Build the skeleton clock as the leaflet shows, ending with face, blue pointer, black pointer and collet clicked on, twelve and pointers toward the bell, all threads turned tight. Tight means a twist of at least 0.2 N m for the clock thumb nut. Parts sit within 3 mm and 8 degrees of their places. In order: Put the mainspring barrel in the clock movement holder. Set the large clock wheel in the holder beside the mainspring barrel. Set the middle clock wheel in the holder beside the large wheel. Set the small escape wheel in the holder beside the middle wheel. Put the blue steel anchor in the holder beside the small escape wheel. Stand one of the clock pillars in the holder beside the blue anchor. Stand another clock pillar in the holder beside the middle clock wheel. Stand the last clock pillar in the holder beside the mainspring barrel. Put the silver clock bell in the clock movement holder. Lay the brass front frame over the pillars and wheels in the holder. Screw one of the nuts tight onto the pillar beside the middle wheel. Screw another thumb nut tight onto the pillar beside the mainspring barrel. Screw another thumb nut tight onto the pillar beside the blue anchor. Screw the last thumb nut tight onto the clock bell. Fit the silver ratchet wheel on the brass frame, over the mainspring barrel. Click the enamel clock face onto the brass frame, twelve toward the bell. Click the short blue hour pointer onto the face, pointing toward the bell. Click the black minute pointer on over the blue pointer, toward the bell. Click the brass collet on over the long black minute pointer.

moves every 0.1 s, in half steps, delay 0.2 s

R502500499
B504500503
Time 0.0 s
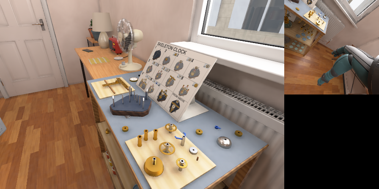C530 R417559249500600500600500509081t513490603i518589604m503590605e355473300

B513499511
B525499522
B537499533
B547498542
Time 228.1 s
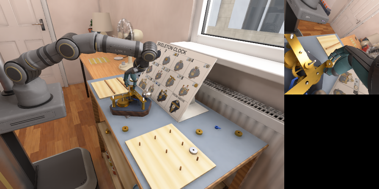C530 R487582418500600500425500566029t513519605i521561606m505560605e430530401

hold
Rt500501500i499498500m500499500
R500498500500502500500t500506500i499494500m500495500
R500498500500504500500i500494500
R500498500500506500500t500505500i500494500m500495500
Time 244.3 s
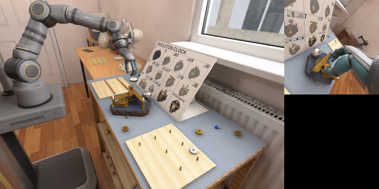C530 R487564418500600500562500422029t512518604i520561605m506560605e391504438

B500497500
B501491500
B502483500
B503475500
B504468500
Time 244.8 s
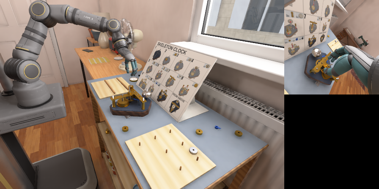C530 R487564417500600499562500422029t512518604i520561605m506560605e392504437

B504461500
B505455500
B506450500
B506445500
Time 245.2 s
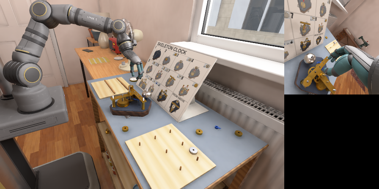C530 R495564406500600500562500422029t512518604i520561605m506560605e399504426

B506440499
B507436499
B508433500
B508430500
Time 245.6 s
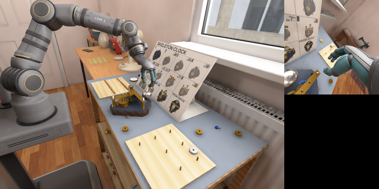C530 R509564387500600500562500421029t512518604i520561605m506560605e413504406

B508429500
B508428500
B508428500
B508428500
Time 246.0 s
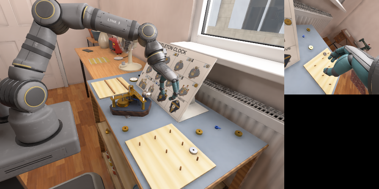C530 R526564362500600500562500421029t512518604i520561605m506560605e430504382

B507430500
B507432499
B507435499
B507439500
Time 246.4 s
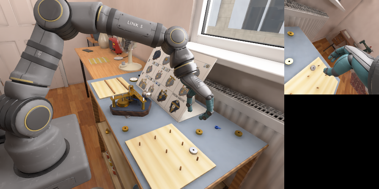C530 R544564336500600500562500421029t512518604i520561605m506560605e448504356

B506443500
B506448500
B505454500
B505460500
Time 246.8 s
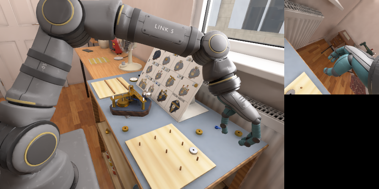C530 R559564314500600500562500421029t512518604i520561605m506560605e463504334

B504466500
B503472500
B502480500
B501487500
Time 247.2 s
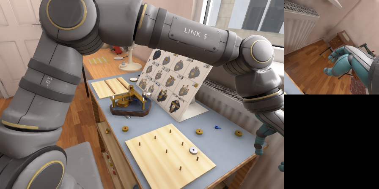C530 R570564299500600500562500421029t512518604i520561605m506560605e474504319

hold
hold
hold
hold
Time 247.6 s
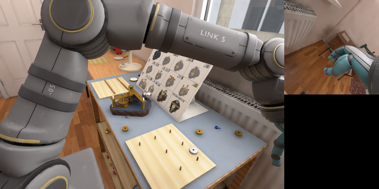C530 R573564294500600500562500421029t512518604i520561605m506560605e477504314

hold
R500500500
R495506508500494504500
R486518523501486513500
R472532543502472522500
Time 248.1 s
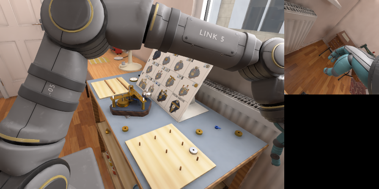C530 R573564294500600500562500421029t512518604i520561605m506560605e477504314

R457544564502458534500
R436552587503440543500
R415554606504424552500e487478468
R393550623506406555500e483474461
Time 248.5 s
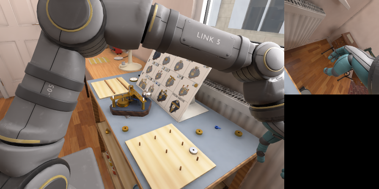C530 R569568300489599500571507430029t512518604i520561605m506560605e476503313

R369538635505390558500e480474456
R355528634508376559500e480476456
R354520618511370556500e487480461
R365512598518370555500e497486464
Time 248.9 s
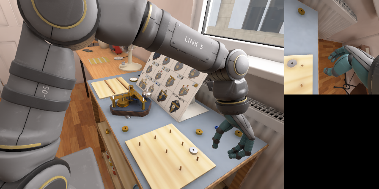C530 R552577319463592489590533471029t512518604i520561605m506560605e474499307

R376506581524372551500e503490470
R387500572531372547500e506492472
R393492566537372541500e506494475
R400484562543372535500e506494475
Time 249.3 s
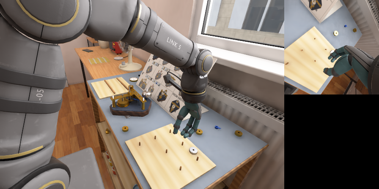C530 R528579336454580463572559538029t512518604i520561605m506560605e472496301

R403478560548376529500e503494475
R408472557553380521500e500494477
R413468554555386517500e498494478
R418466551557392512500e495494480
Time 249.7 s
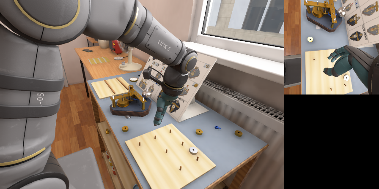C530 R512578346469582451513554583029t512518604i520561605m506560605e473495297

R425466546556400507500e494496483
R431468540554410504500e492496484
R438470536550422502500e493496485
R446472531544432503500
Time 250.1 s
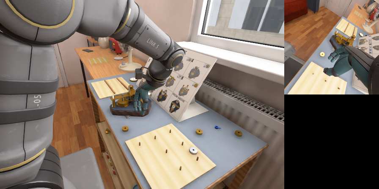C530 R498573355490594466454526585029t512518604i520561605m506560605e472494294

R455476526538444500500
R465480519531456500500
R473486514523470500500
R486492508
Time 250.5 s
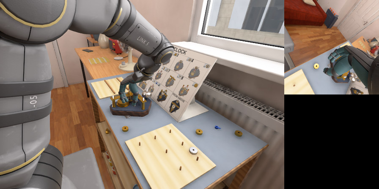C530 R489568362499599490423506563029t512518604i520561605m506560605e470494292

R493496504506492501500
hold
hold
hold
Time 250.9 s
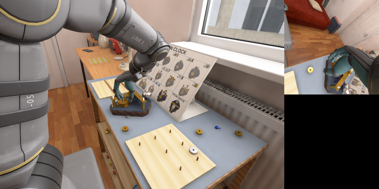C530 R485567364500600500415500552029t512518604i520561605m506560605e469493291

hold
hold
R503498498
R505498497
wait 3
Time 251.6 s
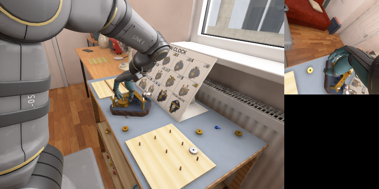C530 R485567364500600500415500552029t512518604i520561605m506560605e470493291

R502514499t500498500i500502500m500503500
R502532499t500497500i500503500m500504500
R502560499
R499584498e541514510
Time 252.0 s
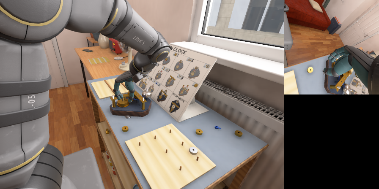C530 R486568364500600500415500552031t512518604i520561605m506561605e470493291

R499598498
R501600497
R502584499
R502566499502500499500
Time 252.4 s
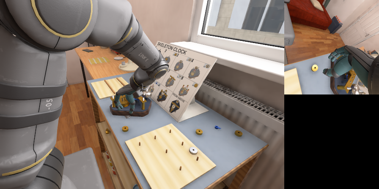C530 R486581364500600499415500552035t512516604i520563605m506564605e476495293

R502546499
R499532498
R500520500
R502512499
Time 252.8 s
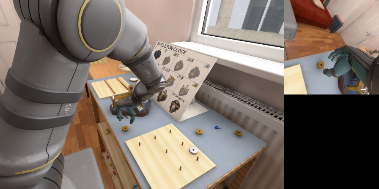C530 R486592364500600500415500552035t512516604i520563605m506564605e483499296

R502506499
hold
hold
hold
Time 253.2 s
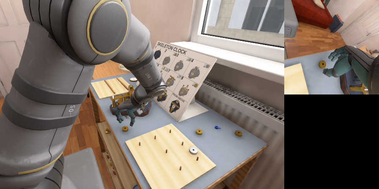C530 R486594364500600500415500552035t512516604i520563605m506564605e484500297

R497510495
R494520490
R495530489
R497530492
R501526497
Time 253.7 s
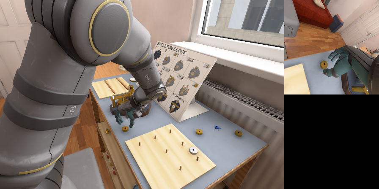C530 R485597363500600500415500552035t512516604i520563605m506564605e485500297

R500522500
R500514500
R502510499
hold
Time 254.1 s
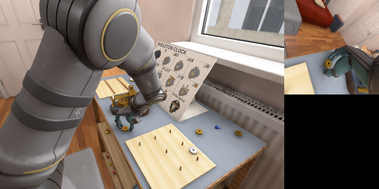C530 R485601362500600500415500552035t512516604i520563605m506564605e487501298

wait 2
R501500497
R500498496t501499500
hold
R500498496
hold
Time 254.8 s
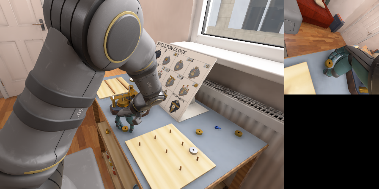C530 R485602362500600500415500552036t512516604i520564605m506564605e488502298

hold
hold
Rt500505500i500495500m500496500
hold
Ri500495500m500496500
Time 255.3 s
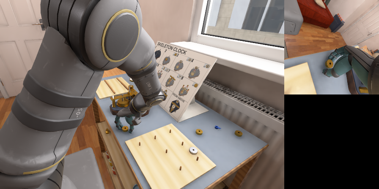C530 R485601362500600500415500552036t513515604i520564605m506564605e487501297

Rt499503500i500495500m500496500
Rt499503500i500495500m500496500
Rt500503500i500495500m500496500
Rt500503500i500495500m500496500
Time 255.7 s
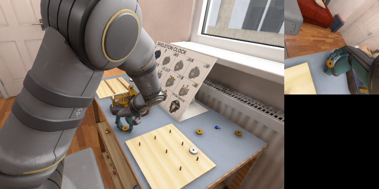C530 R485601362500600500415500552025t513520604i520557605m506558605e487501297

Rt500504500i500495500m500496500
Rt500499500i500499500m500501500
Rt500504499i499498499m500499500
hold
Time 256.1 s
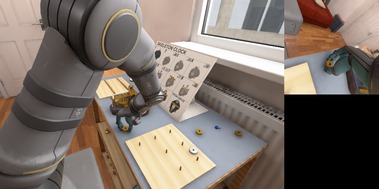C530 R485601362500600500415500552020t513522605i521553606m506555605e487501297

Rt501506499i499497499m500498499
Rt501505499
hold
hold
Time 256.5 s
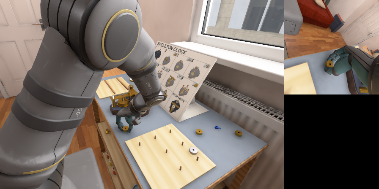C530 R485601362500600500415500552019t513522604i520553605m506555605e487501297

R500484500
R499466503
R494444513500504500500
R486426527500506500500
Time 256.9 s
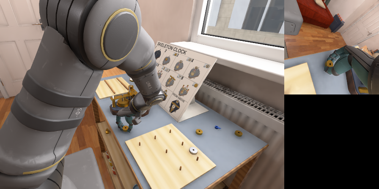C530 R485600362500600500415500552019t513522604i520553605m506555605e487501297

R475414551500512500500
R463408573500516500500
R454412592500522500500
R447420601501524502500
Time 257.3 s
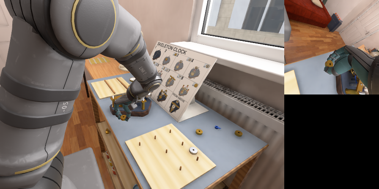C530 R482589367500600500417500556019t513522604i520553605m506555605e481498296

R448434603501526502500
R451450596501524502500
R460472579501520502500
R470492558503514501500
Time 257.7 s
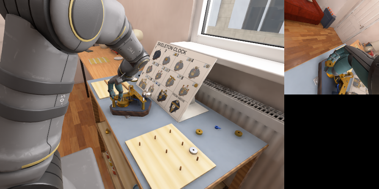C530 R474576384500600499425501566019t513522604i520553605m506555605e477497299

R483508534
R493516516502504499500
R499516506
R501512502
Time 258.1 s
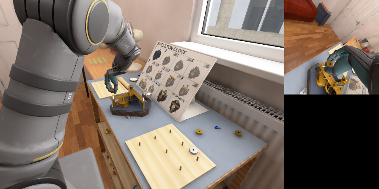C530 R469575393500600500430500572019t513522604i520553605m506555605e477499304

R502508499
hold
hold
hold
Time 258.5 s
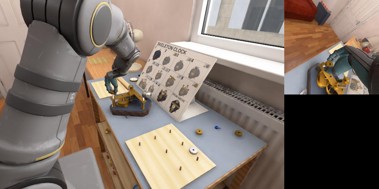C530 R468577394500600500431500572019t513522604i520553605m506555605e478500305

hold
R499502498
R498504497
R498508497
R499508498
R502508499t500504499m499498500
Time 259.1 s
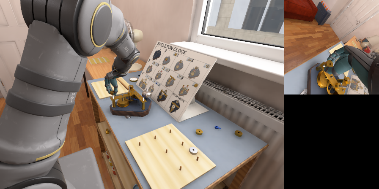C530 R468577394500600500431500572019t513522604i520553605m506555605e478500305

R502506499
R502504499
R502504499
hold
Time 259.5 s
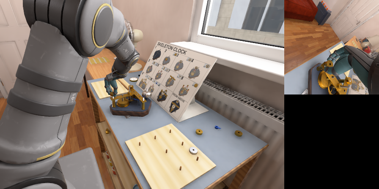C530 R468579393500600500431500572019t513522604i520553605m505555605e478500306

R502502499
hold
hold
hold
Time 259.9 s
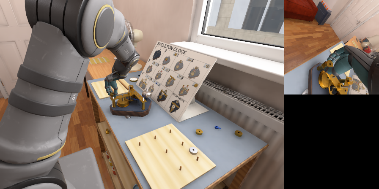C530 R468580394500600500431500572019t512522604i520553605m505555605e479500306

R501502497
R501506497
R502510499
R502512499
R502510499
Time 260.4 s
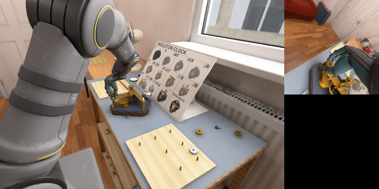C530 R468580393500600500431500572019t512522604i520553605m505555605e479500306

hold
hold
Rt499504500
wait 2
R502500499500516500500t500508498i500495499m500497499
R502498499500536500500t500511497i500494498m500495498
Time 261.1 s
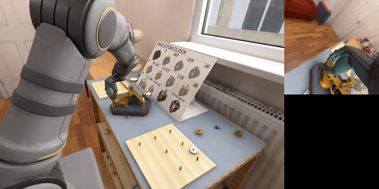C530 R468582393500600500431500572019t512522605i520553605m505555605e479501307

R502498499500570500500
R504500500500596500500i499494498m500494498
R504500500500604500500
R504498500502596499500t502511497
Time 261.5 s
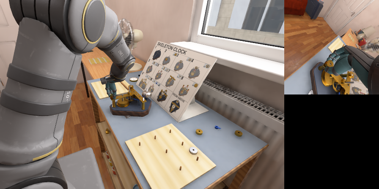C530 R468582393500600499450501587017t511523604i521552605m505555605e476499305

R503498498502586499500
R503498498503580501500
R503498498501578502500
R503498498502576499500
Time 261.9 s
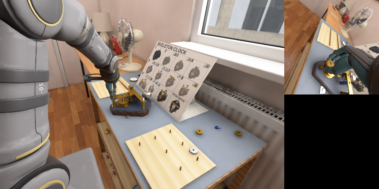C530 R468582394500600499502501600017t512524604i521552605m505555605e464495301

R503498498500580500500
R505498497501596497500
R506498499501614497500t502509498
R506498499500628496500
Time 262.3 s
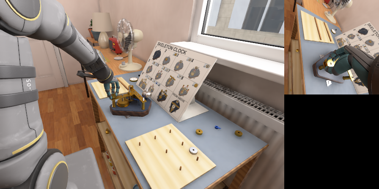C530 R468582394498600499545501589017t511524604i521553605m505556605e456494301

R505498497500634496500
R505498497500636496500
R502498496501634497500
R502498496499634498500
